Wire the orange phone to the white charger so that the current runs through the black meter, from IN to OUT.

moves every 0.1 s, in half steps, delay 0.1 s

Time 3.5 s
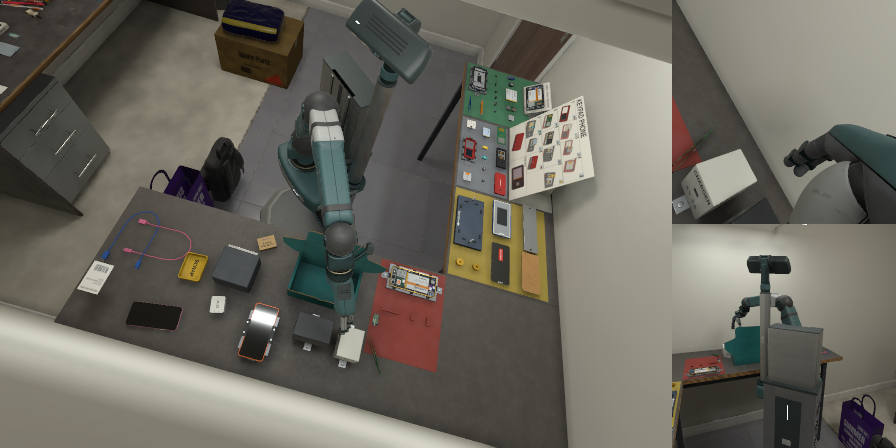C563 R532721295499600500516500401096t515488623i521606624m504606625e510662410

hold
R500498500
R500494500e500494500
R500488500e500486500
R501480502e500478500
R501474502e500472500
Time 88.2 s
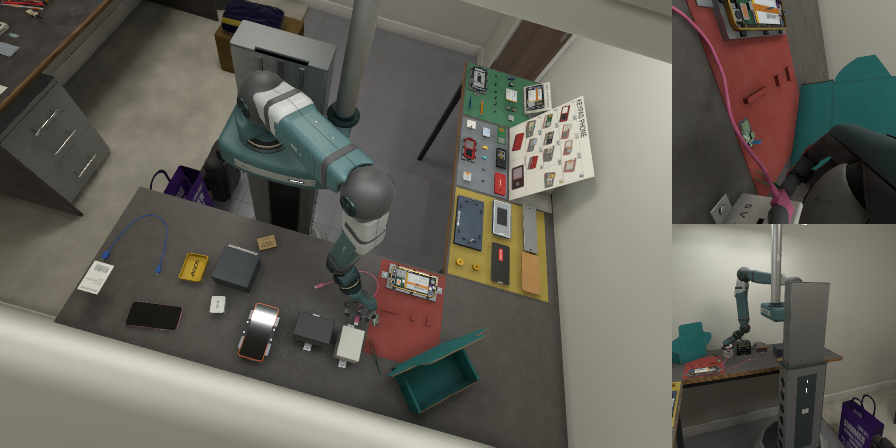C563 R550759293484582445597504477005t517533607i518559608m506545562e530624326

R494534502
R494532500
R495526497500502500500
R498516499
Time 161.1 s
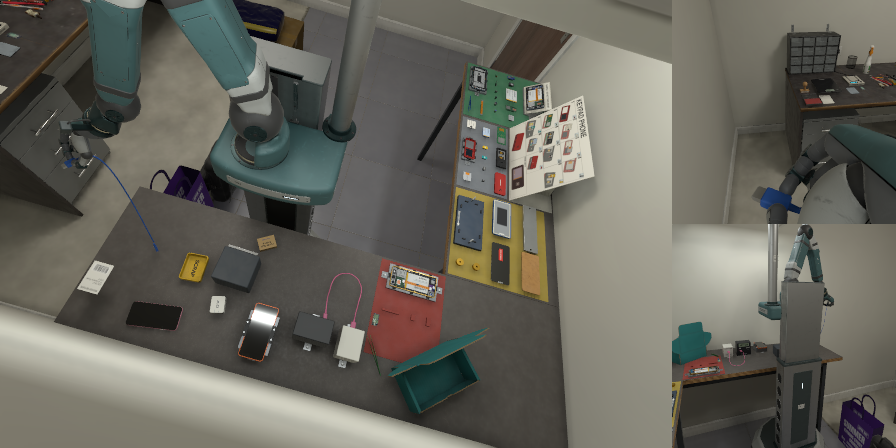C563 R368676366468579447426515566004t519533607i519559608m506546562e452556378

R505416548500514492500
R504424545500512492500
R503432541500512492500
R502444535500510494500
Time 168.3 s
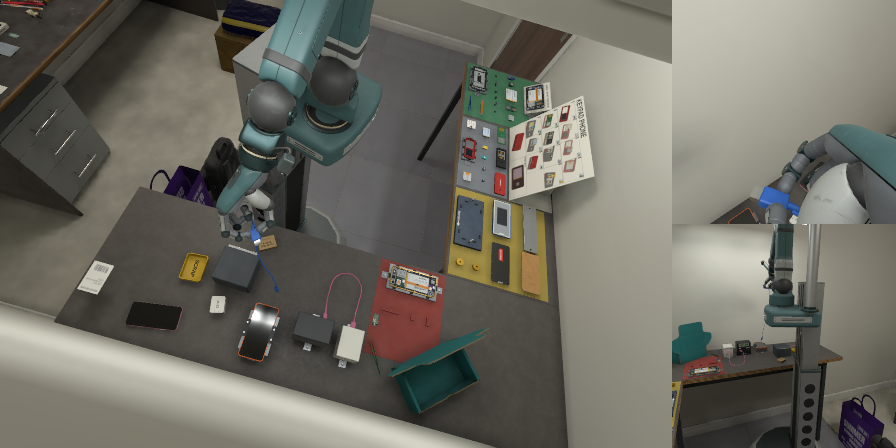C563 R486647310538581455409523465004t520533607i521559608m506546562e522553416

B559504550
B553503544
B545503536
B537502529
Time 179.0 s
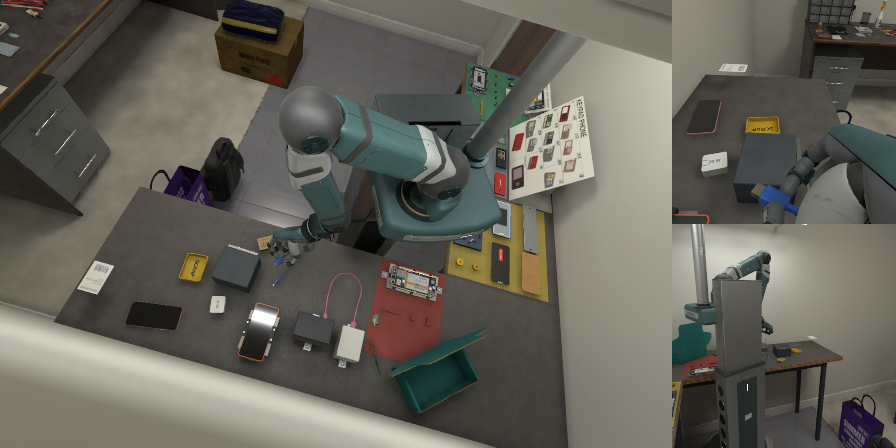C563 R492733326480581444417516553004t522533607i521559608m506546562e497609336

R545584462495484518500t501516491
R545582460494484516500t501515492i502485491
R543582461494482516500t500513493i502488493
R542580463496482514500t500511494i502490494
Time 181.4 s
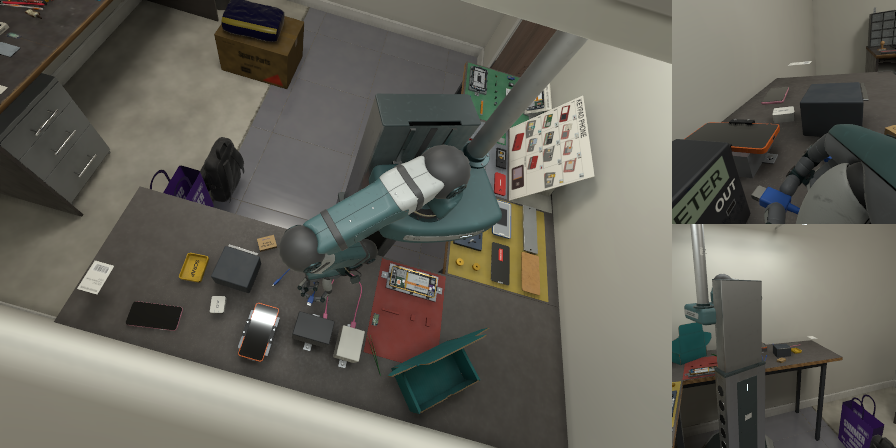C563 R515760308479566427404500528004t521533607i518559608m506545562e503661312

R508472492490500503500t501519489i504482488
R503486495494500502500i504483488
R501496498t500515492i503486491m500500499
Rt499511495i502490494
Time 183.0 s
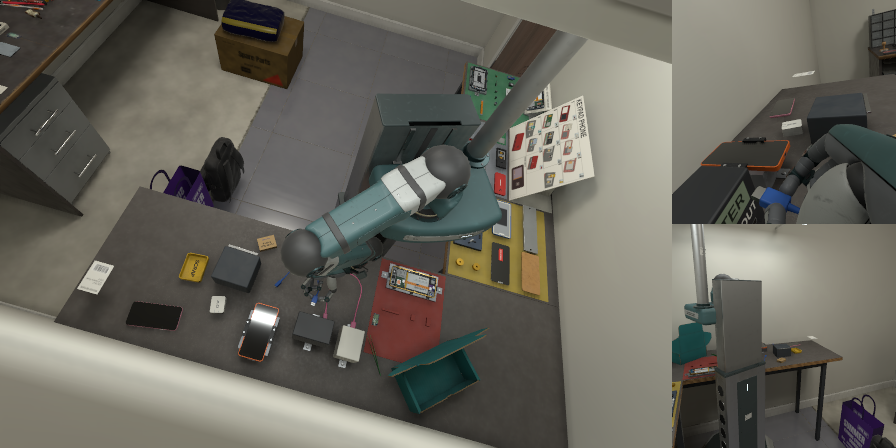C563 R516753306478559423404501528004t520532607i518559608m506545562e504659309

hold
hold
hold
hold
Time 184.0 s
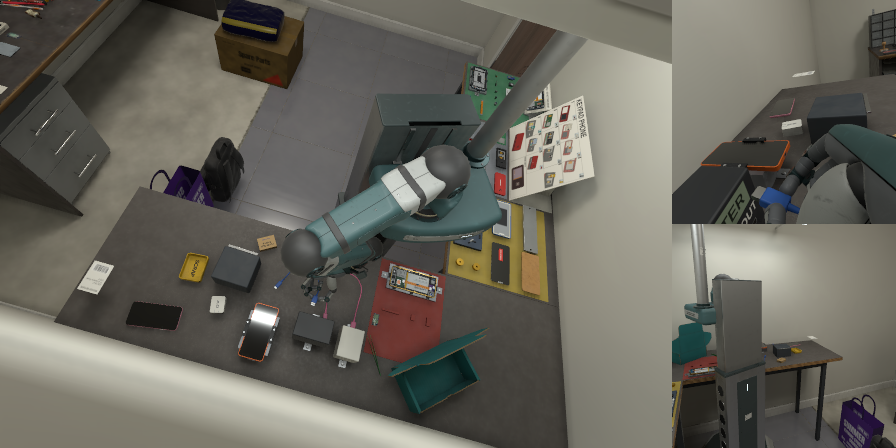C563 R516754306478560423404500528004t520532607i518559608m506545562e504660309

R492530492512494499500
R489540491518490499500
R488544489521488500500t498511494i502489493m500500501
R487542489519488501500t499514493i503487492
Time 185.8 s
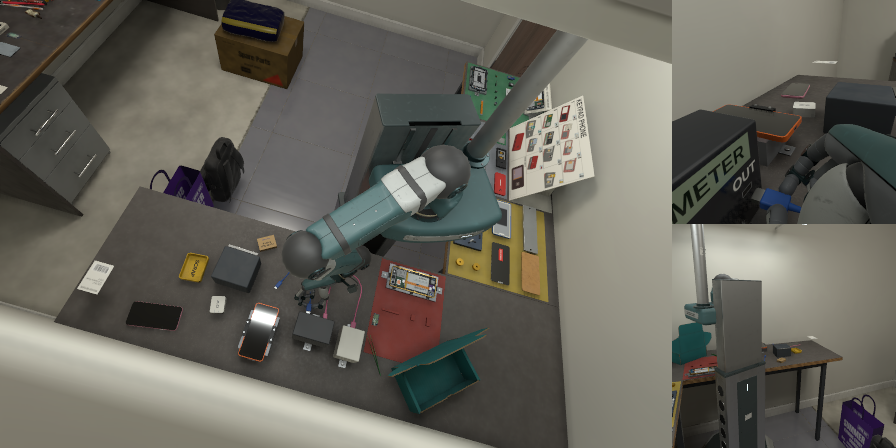C563 R513767303486574434401496516004t519533607i519559608m506545562e505660309

R499502496490508493500
R497504497490508493500
R497504497493506496500
hold
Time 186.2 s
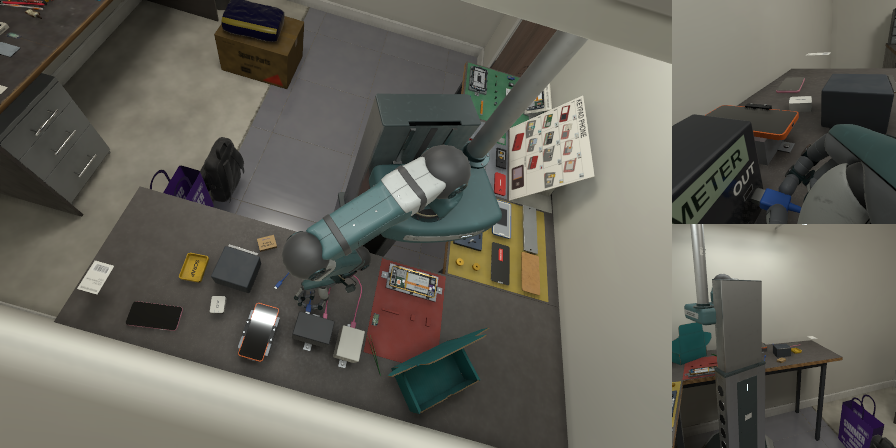C563 R513768302486570430402502521004t519533607i519559608m506545562e505660308

hold
R500500500500500500500
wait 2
R499500498
R499498496
R499498496
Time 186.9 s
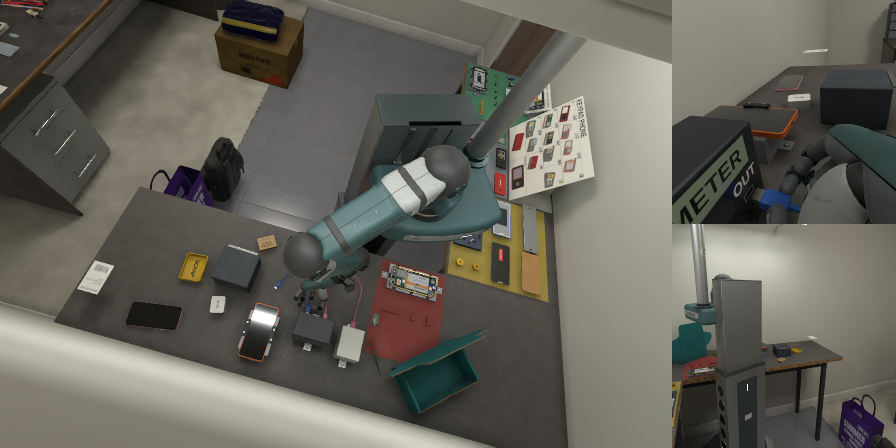C563 R512768302486569429403503522004t519533607i519559608m506545562e505661308

R499500496500498500500
R499500496
hold
R499500498
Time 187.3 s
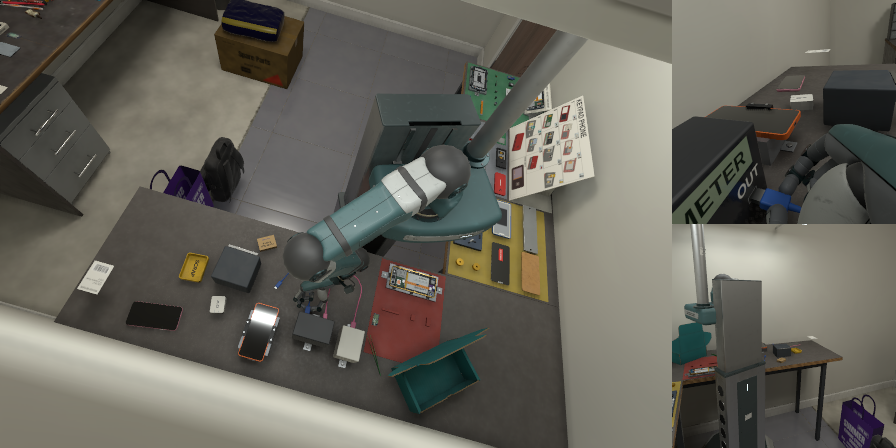C563 R512768301486569429402503521004t519533607i519559608m506545562e505660308

R499500496
hold
R499500496
Rt501512494i502487492m500500501
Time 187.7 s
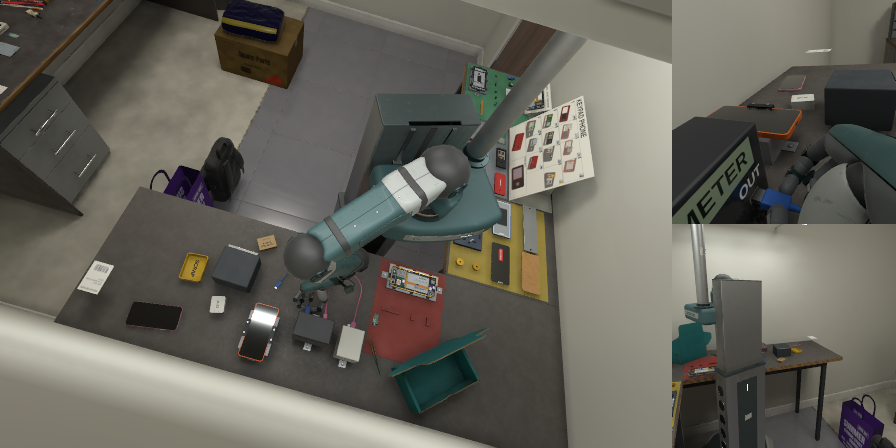C563 R512768300487569429402503521004t518533607i519559608m506545562e506660307

R497500497t502515492i503485490
R497498497t502517491i503483489
R498496499t502519489i504482487
R498496499t503521487i505480485
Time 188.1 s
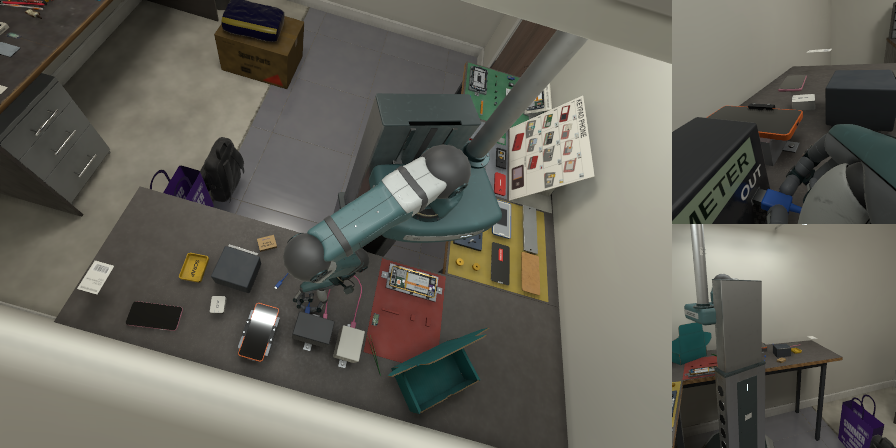C563 R512768300487569429402503521004t518533607i518559608m506545563e506660307

R499496498t503522486i505479484
hold
hold
hold
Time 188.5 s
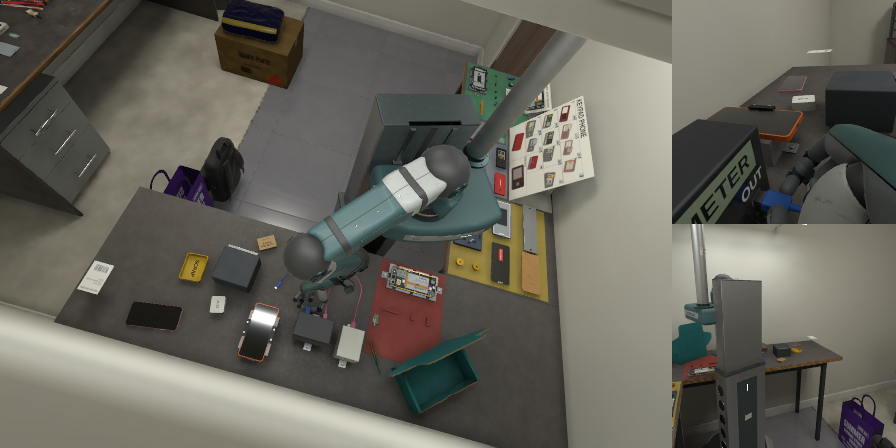C563 R512767300487569429402503521004t518533607i518559608m506545563e506659307

R498498499498500501500
R498498499495502504500
R499498496493502504500
R499498496494502502500
R495498495496502501500
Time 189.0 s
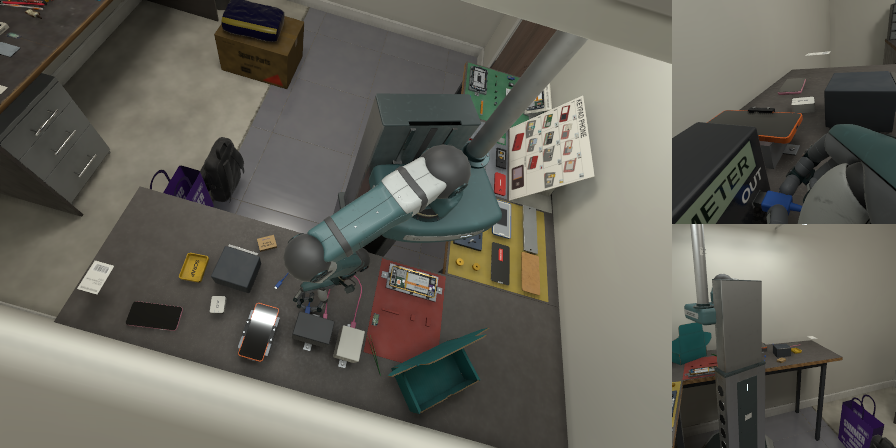C563 R512767300485566426402502522004t518533607i518559608m506545563e506661307

R495500495
R496500495
R498500494500498500500
R496500495
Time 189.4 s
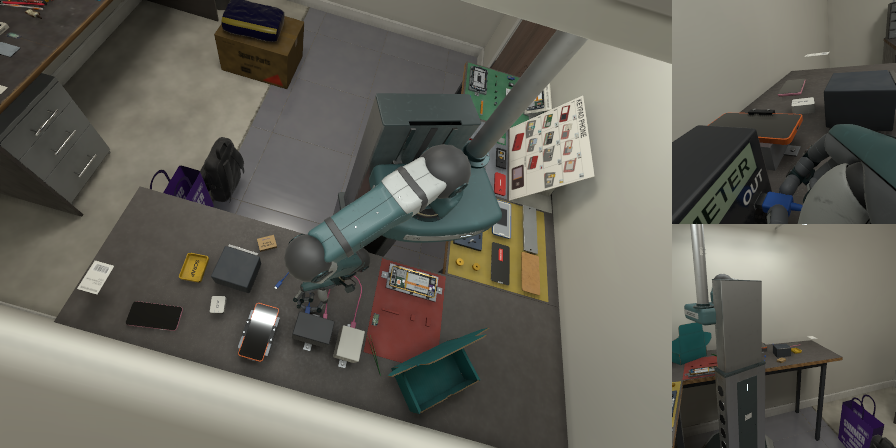C563 R512766300485565426403502522004t518533607i518559608m506545563e506661307

R494500493
hold
R494500493
R494500493
hold
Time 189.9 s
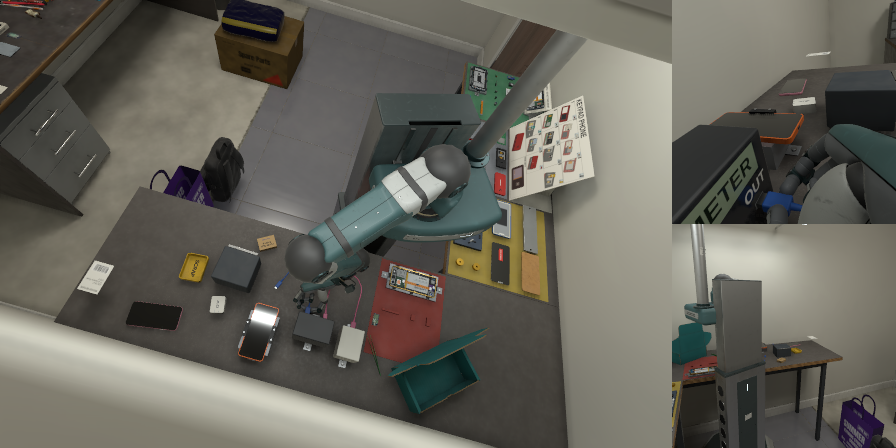C563 R512766300485565426402502522004t518533607i518559608m506545563e506661307

hold
R492500494
R492500494
hold
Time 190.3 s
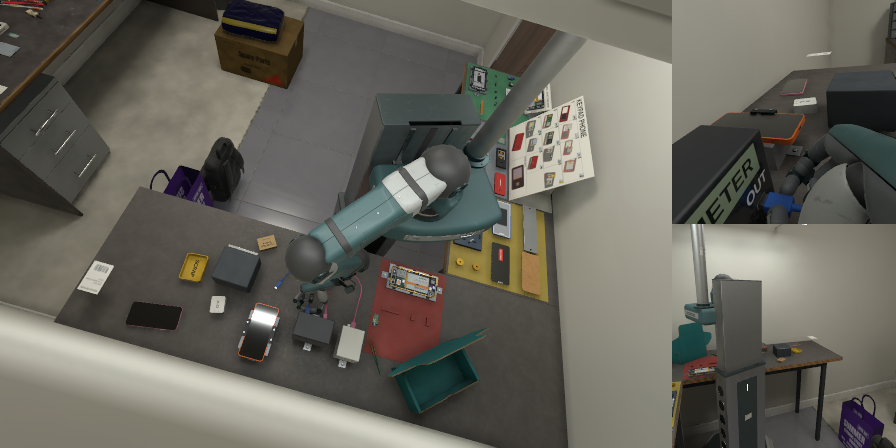C563 R512766299485565426402502522004t518533607i518559608m506545563e506661307

hold
R496502495
R498502494
hold
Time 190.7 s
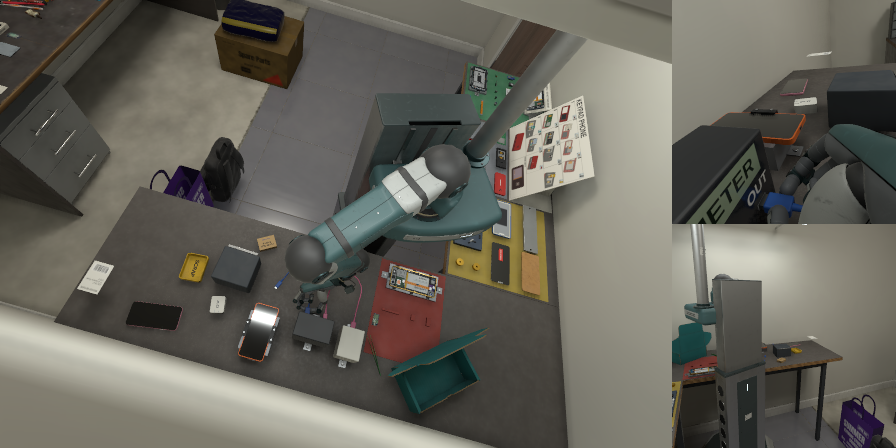C563 R512766299485565426402502521004t518533607i518559608m506545563e507661306

R496500495
R495500495
R490500494
hold
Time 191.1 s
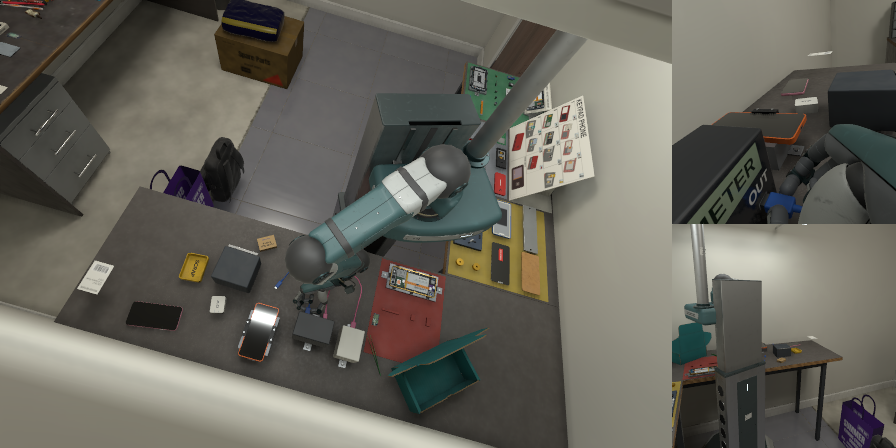C563 R512766299485565426402503521004t518533607i518559608m506545563e506660306

R495500495
hold
hold
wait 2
R495502495
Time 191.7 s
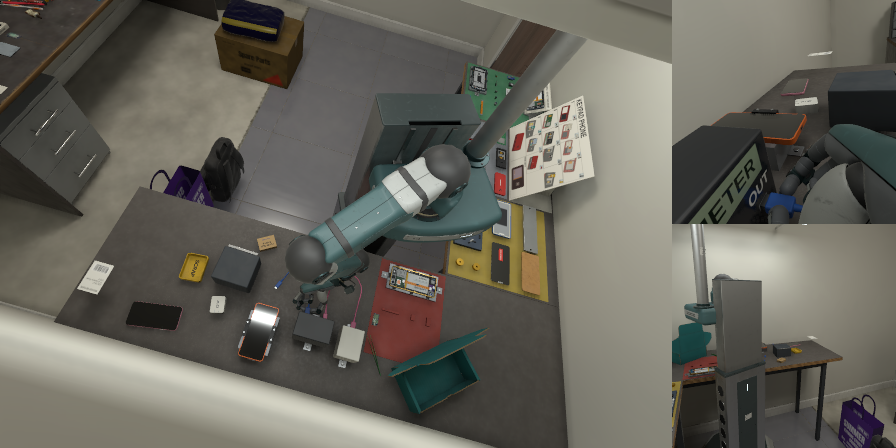C563 R512766299485565426402503521004t517533607i518559608m506545563e506660306

R495502497
Rt503517491i504483489
Rt501506497i501494497
Rt500499500i500501500
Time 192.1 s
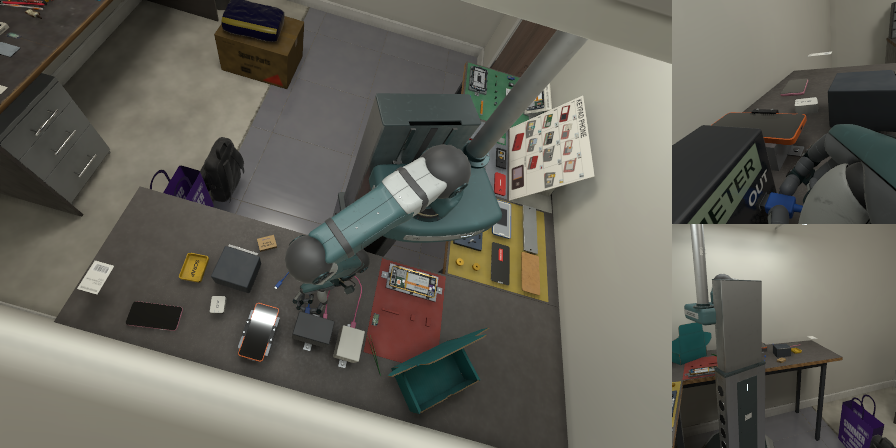C563 R512766299485565426402502521004t517533607i518559608m506545563e506661306

Rt500498500i500502500
Rt500499500i500501500
Rt500497500i499502500
hold
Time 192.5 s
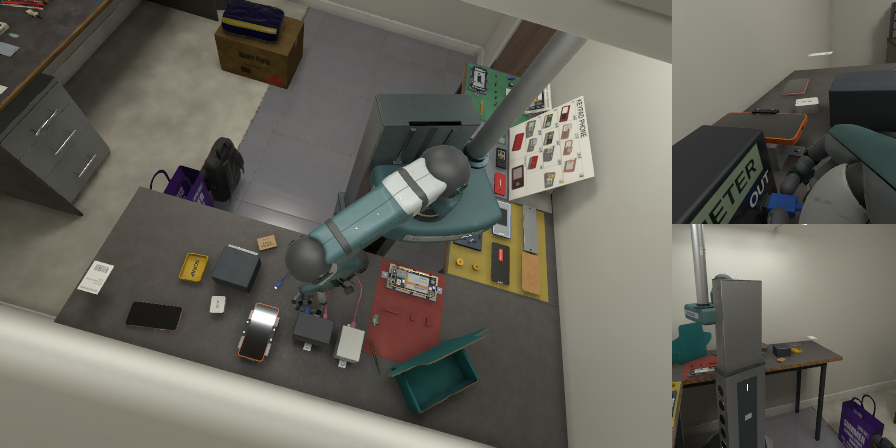C563 R511767298485565426402502521007t517531607i518561608m506545563e506660306

Rt501497500i500502500
R501500502t500498500
R502504514500504500500t501500500i500502500
R505506524500506500500t500502500i500501500m500499505
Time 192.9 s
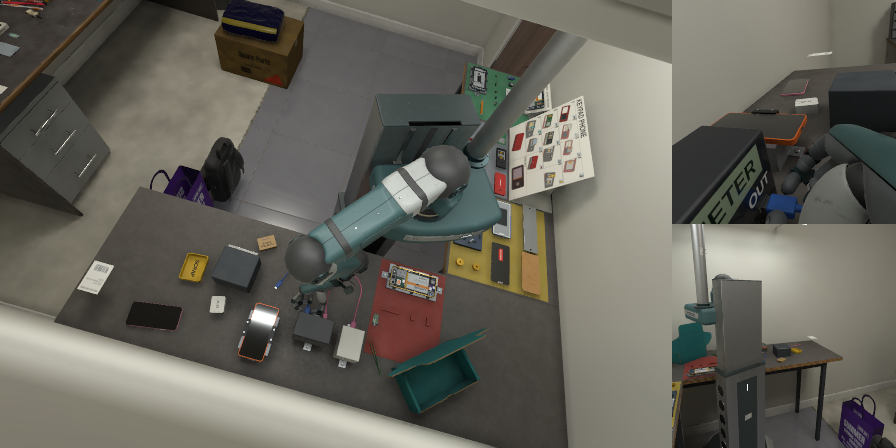C563 R511767300484565426403502523011t517528606i518563608m506545563e506661307

R505504517m500499506
R502502508500502500500m500500506
Rm500500506
Rt500505500i500495500m500499506
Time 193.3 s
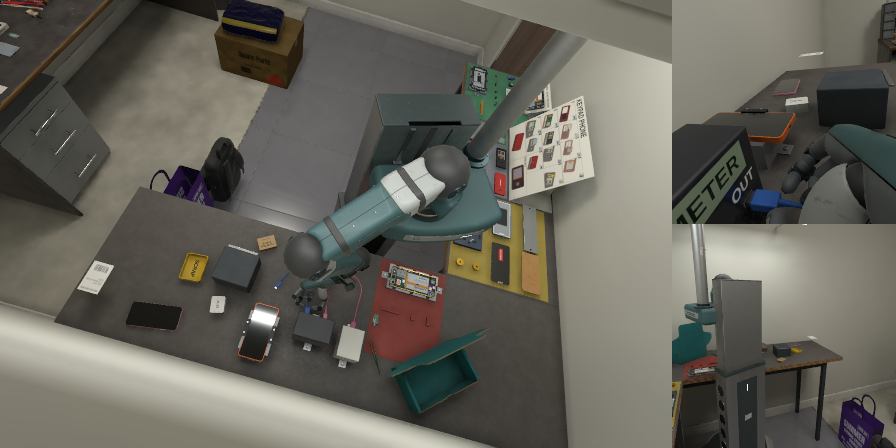C563 R512767302483565426403502525009t517530607i518564608m506545569e506663309

hold
Ri500495500
Rt500498500i501495500
Ri500499499
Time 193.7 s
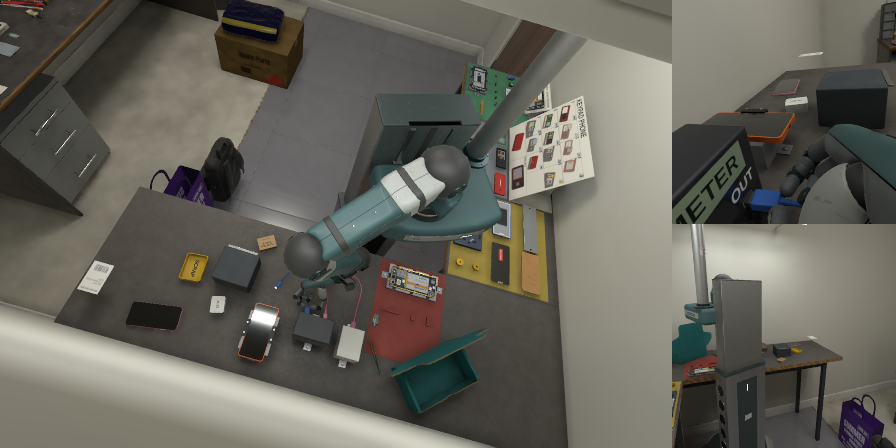C563 R512767302483565426403502525003t517533607i518560608m507543574e505663309

Rt501507496i502491495m500500499
Rt502518490i503484489m500500497
Rt503523486i505479485
Rt503523486m500500497
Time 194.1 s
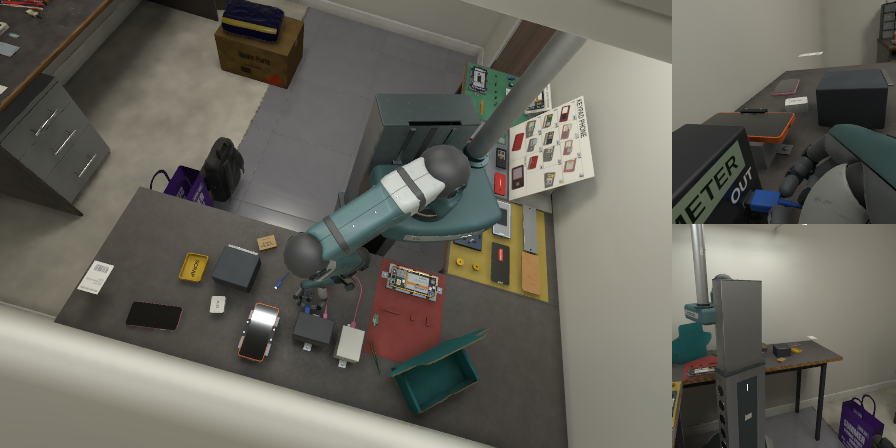C563 R512767302483565426403502525003t518533607i519559608m507543571e505663309

Rm500500497
Ri505478484m500500497
R497500497m500500497
R496500495
R496498493500498500500m500500497
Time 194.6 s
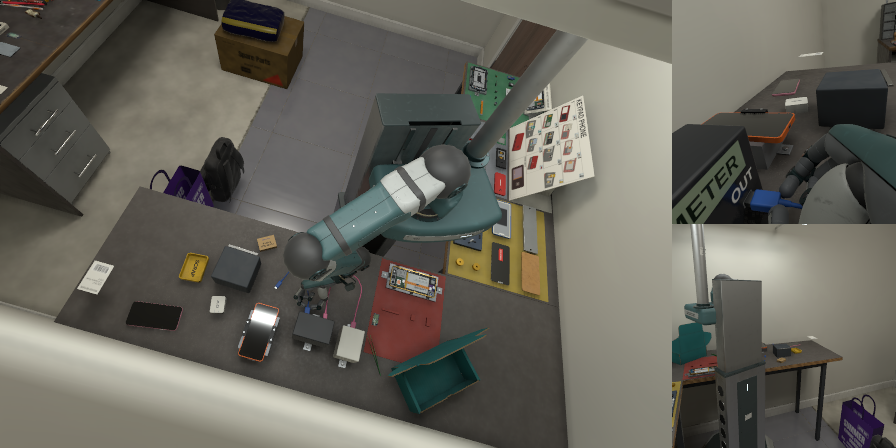C563 R512767302483565426403502525003t517533607i518559608m507543568e506663309

R495498491
R495498489
R492498488m500501498
R492500488
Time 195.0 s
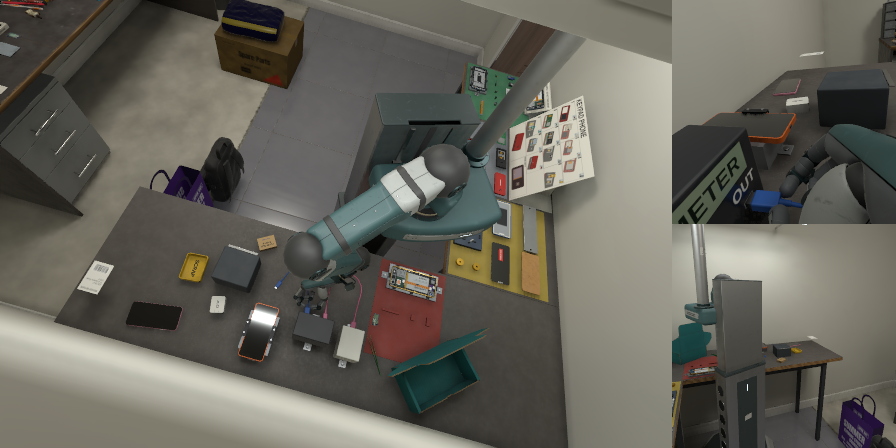C563 R512767302483565426403503524003t516533607i518559608m507543565e506662308

R492500488500498500500
R492500488
R490500486501498502500
R487500485
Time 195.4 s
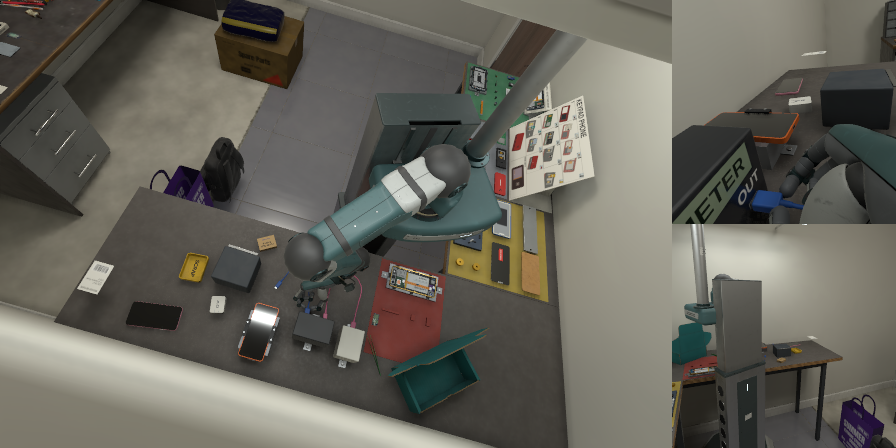C563 R512767301484565426403503523003t516533607i518559608m507544564e506661308

R487500483
R486500481
R484500482501498502500
R485502483
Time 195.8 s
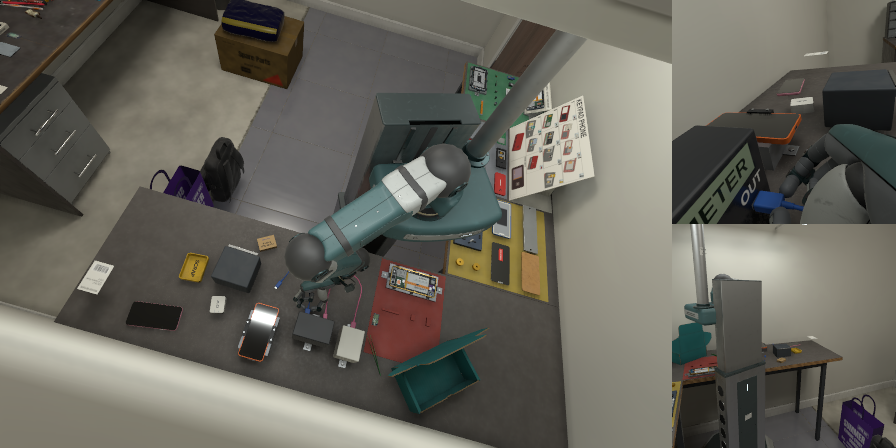C563 R512766300485565426403503522004t515533607i518559608m507544564e506661307

R485502485
hold
hold
R487502489500500500500
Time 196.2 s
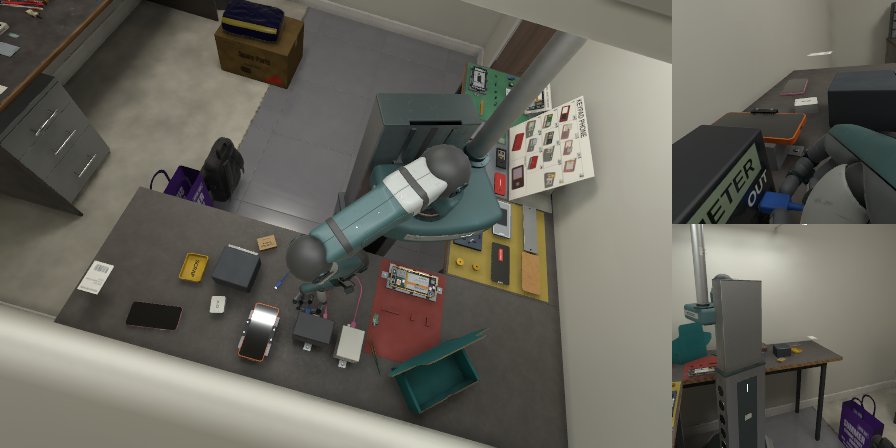C563 R511767299485565426402502522004t515532607i518558608m507544564e506660306

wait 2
R488502489
R491502490
R493502491
R496502493t504519489i504483489m500501499
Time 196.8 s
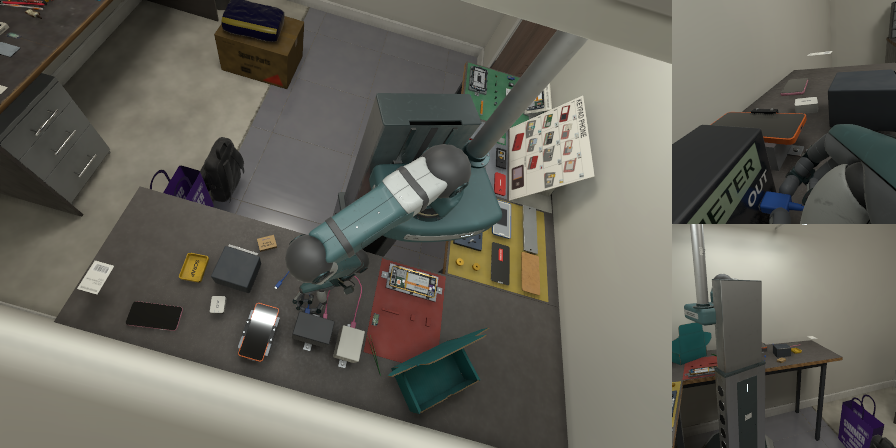C563 R511767299485565426402503521004t515532607i518558608m507544564e506660306

Rt501507497i501493497m500500499
R496502493500500500500t500499500i500501500m500499500
Rt500496501i500503500m500499501
Rt500494501i499505500
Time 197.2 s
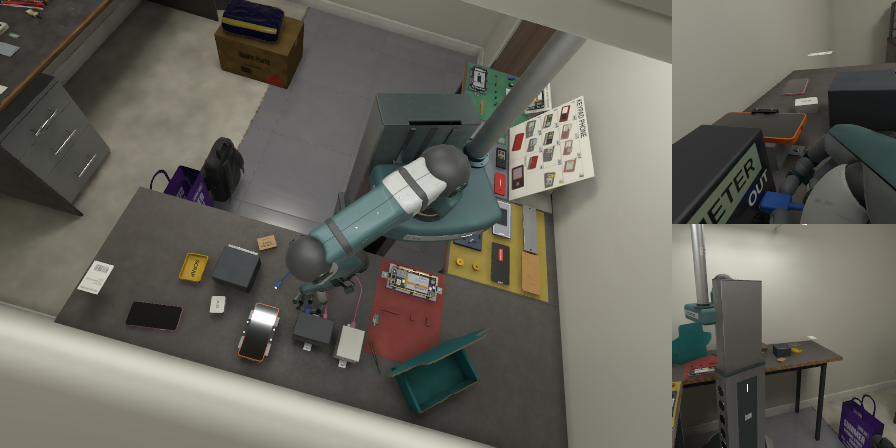C563 R512767299485565425402502521004t515532607i518559608m507545563e507661306

Rt501493500i499509500m500500505
Rt502494499i499506500m500500506
Rt503500499m500499507
R501498502t502502499m499500507
